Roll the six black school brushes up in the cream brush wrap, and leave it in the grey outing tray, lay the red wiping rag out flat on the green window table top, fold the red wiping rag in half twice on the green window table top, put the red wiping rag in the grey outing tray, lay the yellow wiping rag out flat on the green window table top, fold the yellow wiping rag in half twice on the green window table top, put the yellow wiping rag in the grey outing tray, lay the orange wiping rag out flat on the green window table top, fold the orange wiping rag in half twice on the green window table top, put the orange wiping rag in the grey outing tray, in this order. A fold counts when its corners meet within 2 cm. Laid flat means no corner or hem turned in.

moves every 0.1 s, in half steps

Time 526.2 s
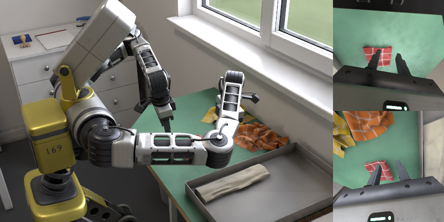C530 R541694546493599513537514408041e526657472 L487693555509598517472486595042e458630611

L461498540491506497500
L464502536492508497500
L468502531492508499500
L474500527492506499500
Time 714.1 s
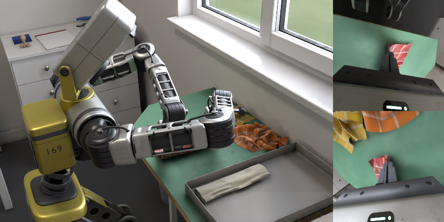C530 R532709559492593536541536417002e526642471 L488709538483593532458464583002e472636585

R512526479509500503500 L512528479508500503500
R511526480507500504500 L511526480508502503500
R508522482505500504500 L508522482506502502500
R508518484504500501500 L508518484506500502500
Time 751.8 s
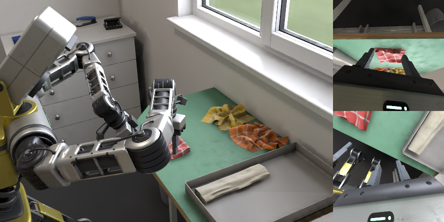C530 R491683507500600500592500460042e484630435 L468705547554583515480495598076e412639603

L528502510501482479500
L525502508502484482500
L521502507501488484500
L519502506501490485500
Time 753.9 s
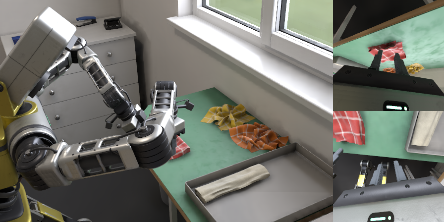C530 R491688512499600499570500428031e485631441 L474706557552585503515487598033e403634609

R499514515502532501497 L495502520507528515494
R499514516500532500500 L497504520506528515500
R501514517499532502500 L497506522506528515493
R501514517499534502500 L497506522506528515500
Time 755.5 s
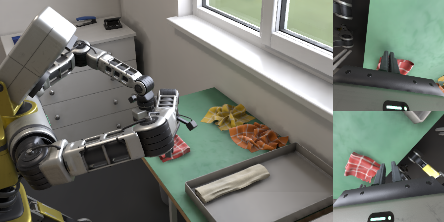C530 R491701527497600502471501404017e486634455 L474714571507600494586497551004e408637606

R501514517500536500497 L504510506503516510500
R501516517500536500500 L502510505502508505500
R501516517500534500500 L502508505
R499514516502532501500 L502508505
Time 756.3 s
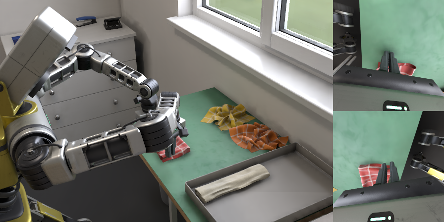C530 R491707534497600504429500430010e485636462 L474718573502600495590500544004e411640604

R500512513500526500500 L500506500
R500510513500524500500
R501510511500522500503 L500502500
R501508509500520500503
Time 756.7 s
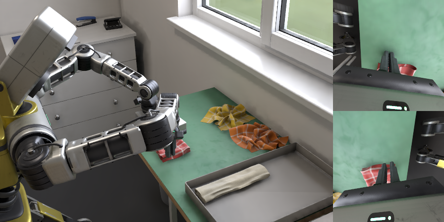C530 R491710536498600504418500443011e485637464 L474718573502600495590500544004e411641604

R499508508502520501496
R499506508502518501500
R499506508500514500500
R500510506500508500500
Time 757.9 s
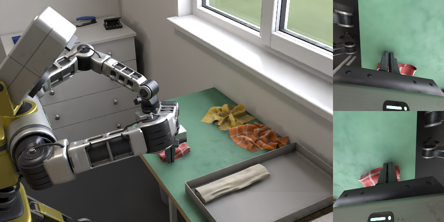C530 R491718538498600505410500456003e485641467 L474718573502600495590500544004e411641604

R500504500 L501500496
L502500494
L502500494
L502502494
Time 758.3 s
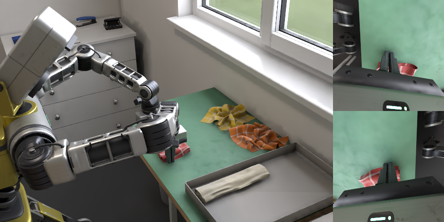C530 R491718539498600505410500456003e485641467 L475718572502600495590500544004e412641604

L503502492e506496494
L503500491e504490493
L503500491e506496494
L503500492
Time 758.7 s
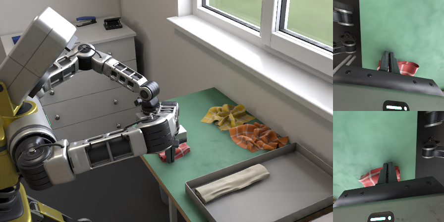C530 R491718539498600505410500456003e485642467 L475718570502600495590500544004e413640603

L503502492500500500497
L503500492
L501500492500500500506
L502500494
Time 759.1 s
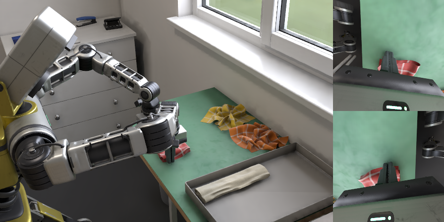C530 R491718539498600505410500456003e485641467 L475718568502600495590500544003e413640602

L502500494
hold
L501502496
hold
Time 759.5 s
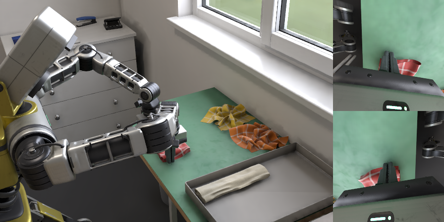C530 R491718539498600505410500456003e485641467 L476718568502600495590500544003e414640601

hold
hold
L499500504
L497500508
L497500509
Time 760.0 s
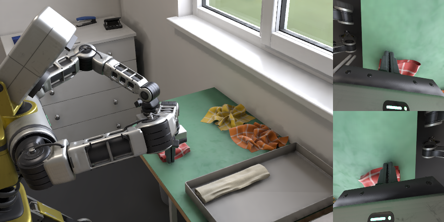C530 R491718539498600505410500456003e485641467 L475718568502600495590500544003e414640602

L495500509
L495500509
L497498509
L497494508496496499500
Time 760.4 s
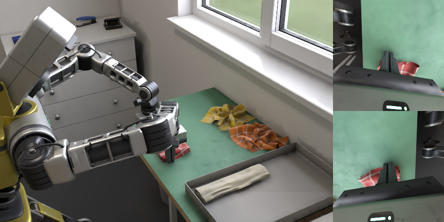C530 R491718539498600505410500456003e485641467 L474718570502600495589500545003e412640603

L498490506491492495500
L499488504490490492500
L499484502488490492511
L500480500488490492500
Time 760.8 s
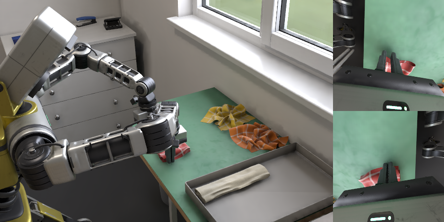C530 R491718539498600505410500456003e485641467 L474715571508599488586499551014e408640607

L499480497489490494511
L499480496489490494500
L501480492489490494512
L501480492490490492500
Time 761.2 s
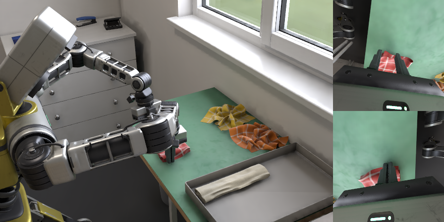C530 R491718539498600505410500456003e485641467 L474710570514597481582499557037e403639610

L501482490490490492512e485490507
Re498494506 L501484490487490494500
L502486488487490494511
L503488491490490492500
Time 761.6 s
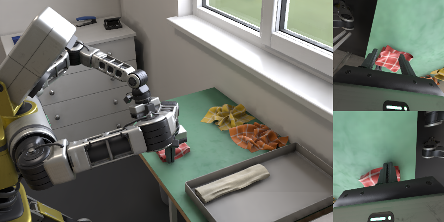C530 R491718539498600505410500456003e485640468 L474707567521594475577500564060e400638612

L502492494492492493500
L501496496493494496500
hold
L501500498
hold
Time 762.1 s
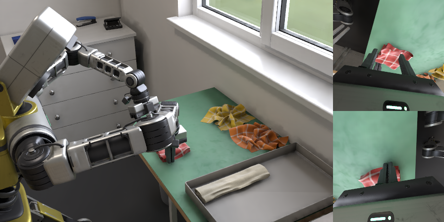C530 R491718539498600505410500456003e485640468 L475706567525593472575500566060e398639613

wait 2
L502500501
L502502501
L502502501
hold
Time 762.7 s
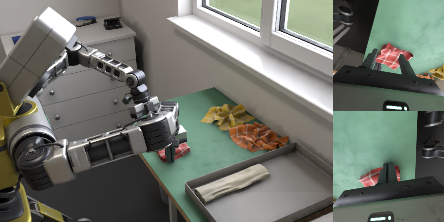C530 R491718539498600505410500456003e485640468 L475706567525593472575500566060e398639613

hold
hold
R503494499 L498500499494490500500
R504484495 L496498499487482500497
R506476496 L494498498485478499500
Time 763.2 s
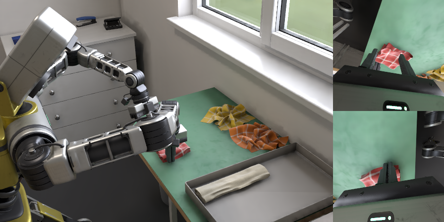C530 R492717538498600505410500456003e485640467 L474706566527591470570503571058e396640614

R506476496 L496496499485476499500
R506478496 L494498498487476502500
R503478497498498499500 L494498498485476501500
R506484502497486497500 L493498496485476499500
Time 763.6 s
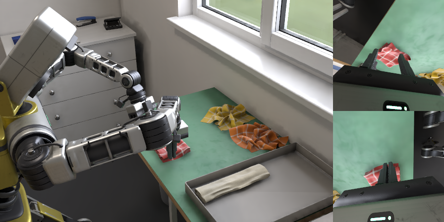C530 R493712537498600505411500455003e485637466 L473706566532588465557511581057e392641616

R508490507498474493500 L492496497485476499497
R511494512497468490500 L493496496485478499497
R512492515497466490505 L495498496485478499500
R513492517495464490500 L493498496485476499500e484496505
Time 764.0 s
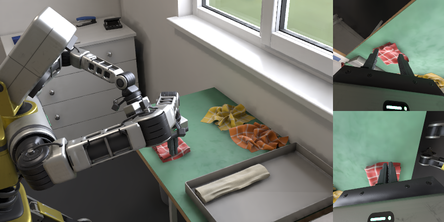C530 R495710540503600503423504437003e484637469 L472705565539584462542520588054e388642618

R516494516495466490512 L491496495485476501500
R515494518497466490500 L491496495485478499500
R516492520497466490508 L491498495485478499497
R518492523497466490500 L492498493485476499497
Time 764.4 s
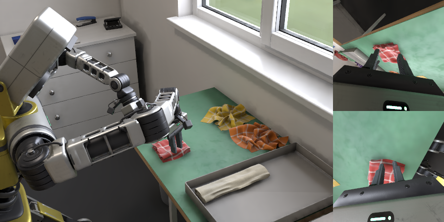C530 R498708543510600501442507419023e482637473 L470704564546580461527530592051e384641619

R519492525497466490509 L492496493485476501500
R521494526497466490500 L492496491485476501500
R520496528497466490509 L492498491487478500500
R520496528497466490500 L492498491487478500500
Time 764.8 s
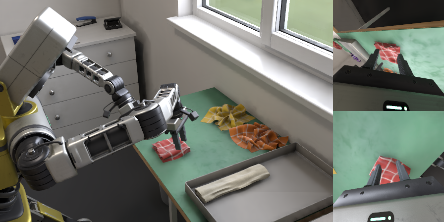C530 R502707549516599502464508407041e480637479 L469704562553576461510539591051e381641620

R518498529497466490508 L492498491485476499497e489496502
R518500529497468490500 L492498491485476499500
R518502529498466489509 L492498491485476499500
R518504529498466489500 L492498491485476501500
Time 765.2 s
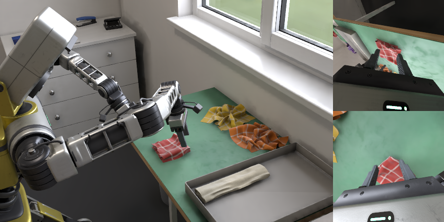C530 R506707555522597504489507401058e478639484 L467703560560571464495549587048e378641620

R516506529497466490508 L493498489485476501500
R512508527497466490500 L493500489485476501500
R511510525497466490504 L493500489485476499497
R510514520497466490500 L493500489485476499500
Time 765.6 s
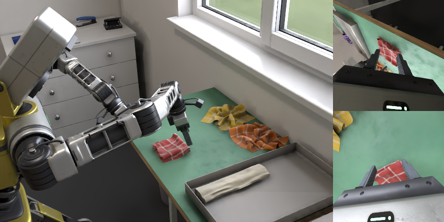C530 R509708561527596508515504401070e476642488 L465703558566568467480558579045e376646621

R509516518497468490500 L495500490485476499500
R504516514497472490500 L495500490485476499500
R500516513498476493500 L495498490485476499500
R499516508499486496500 L496498488485476499500
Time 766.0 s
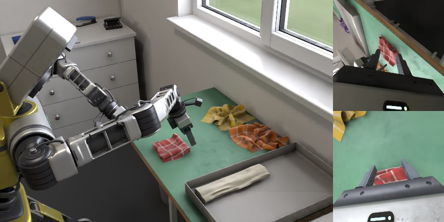C530 R510712564531594512536501407070e476644489 L464703556571564472467566568045e376652622

R501516504 L496500488485476499497
R501516504 L497502490485478499500
R499516502500500500500 L497502490485478499500
R500518500 L498500489485476501500e514518496
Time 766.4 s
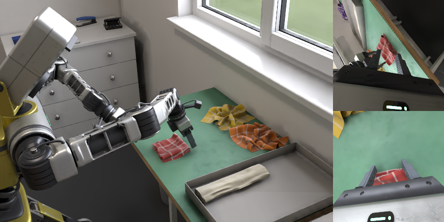C530 R510715565532594513538500407070e475646490 L464703554576561478457572554042e377658621

R500516500 L498500489485476501500e516516495
R496510499500498500500 L497500490485476499500
R490504499500496500500 L497502490485476499497
R488500498500494500500 L497502490485476499500
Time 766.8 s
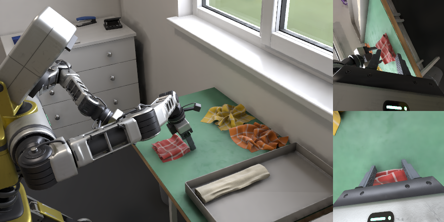C530 R509718565532594513539500408070e476647490 L463703552579559485449577537039e380663620

R488500498500492500500 L498502493485478499500
R486500497500492500500 L498502493485478499500
R486500497500492500500 L498500493485476499500
R484500497500492500500 L498500493487476500500
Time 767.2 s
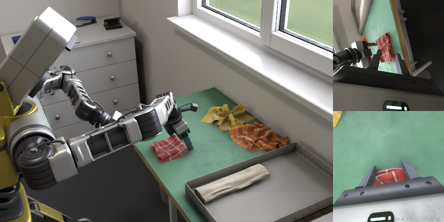C530 R506718565531594515544500410070e477646488 L462703550581558493444581519039e384668617

R484500497500492500500 L500500494487476500497e518540483
R482500496500490500500 L499502496485476499500e512550479
R482500498499490502500 L498502495485478499500e507550479
R482500498499490502500 L499500497492486499500
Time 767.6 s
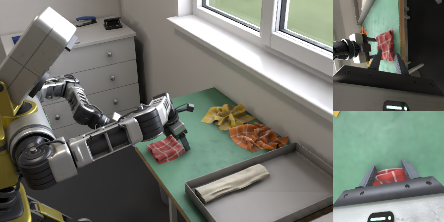C530 R502718564530594517550500414070e478644486 L462703549582557501443582501036e387677613

R482500498500490500500
R482500496500490500500 L500500500500500500500
R482500496500490500500
R482500498500490500500
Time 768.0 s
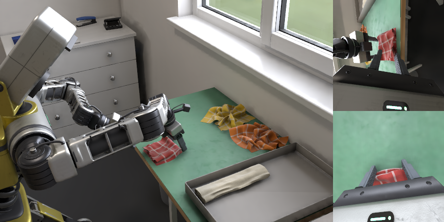C530 R498718563528594519557500418070e479643484 L462703549582557502443582499036e387679613

R482500498500490500500
R484500497500492500500
R484500497500492500500
R486500497500492500500
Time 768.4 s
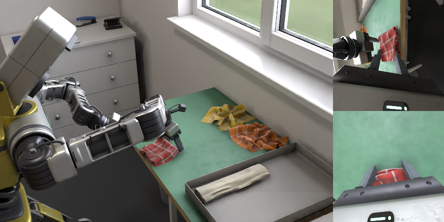C530 R495717562527594521562500421070e479642483 L462703549582557502443582499036e387679613

R488500498500492500500
R490500499500494500500
R490500499499496502500
hold
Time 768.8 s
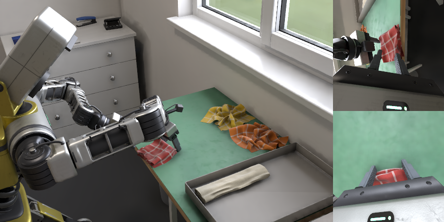C530 R492717562526594522565500424070e480642482 L462703549582557502443582499036e387679613

R498500499500498500500
hold
hold
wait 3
R502500501
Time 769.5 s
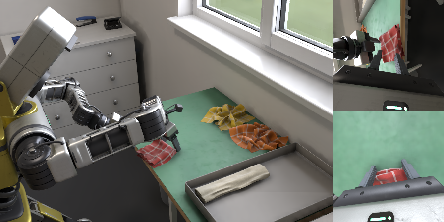C530 R492717562526594523566500425070e480642482 L462703549582557502443582499036e387679613

hold
hold
hold
R496500501500498500500 L498502499501500498500e495512496
R494500500500496500500 L496502499501500496500e489522494
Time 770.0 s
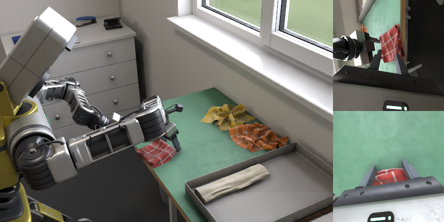C530 R492718562525594523566500425070e480642482 L462704549582557502443582499036e387679613

R492500499500494500500 L494504498499500496500e486524493
R490500499500494500500 L494504498499498496500e485522495
R490500499500494500500 L492506499500498494500e483522494
R492500499500494500500 L492506499500498494503e483522494
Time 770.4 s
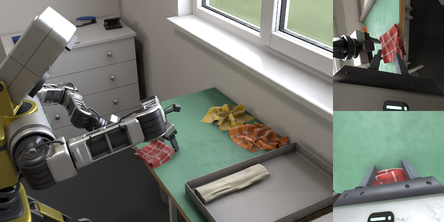C530 R490717562525594524570500428070e480642481 L461704548584554503446584499036e383684611

R492500499500494500500 L492506499e483522494
R491498501500494500500 L492506499501500496500e481522494
R499492504 L491508497500500494500e479522493
R504486506 L490508499500498494500e479522493
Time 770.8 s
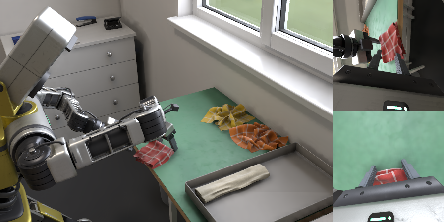C530 R489717562524594525572500431070e480641481 L459706548586551503449586499039e379689610

R506482508 L488508498499498496500e477520492
R506482508 L490510499501500496500e475520492
R503484503497502503500 L490510499502500494500e475520492
R499486497494502504503 L490512499500498494500e475520492
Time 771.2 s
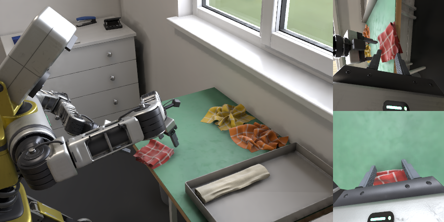C530 R490713563523594524572500431070e480640481 L457708548588548504452588499039e374693608

R495484496492502506500 L490512499499498496500e475518492
R491482495492502506503 L490510499499500496500e473516491
R487482494492502506500 L492510499500500494500e473516491
R482484490492502506500 L492512499e473516491
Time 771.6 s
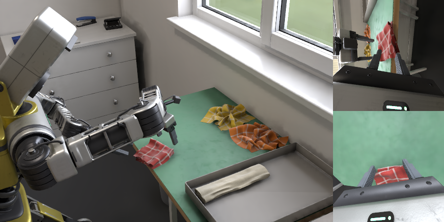C530 R488710562520596518571499430075e479639483 L454710547590544504456590498039e369697606

R479486488492504506500 L492512499499498496500e473514491
R477488488492504506504 L491510501500498494500e473512491
R475490487494502506500 L494510500e473512491
R474492485494502506500 L494510500501500496503e476512490
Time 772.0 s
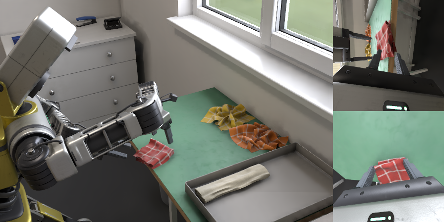C530 R483707560516598512570498428079e478636483 L453713547591541505459591498039e363700604

R474496483492504506500 L494510500500500494500e474510489
R472498484492502506503 L496510501500498494500e476512490
R472500484492502506500 L496508501e479510488
R474502485492502506500 L496508501501498496500e479510488
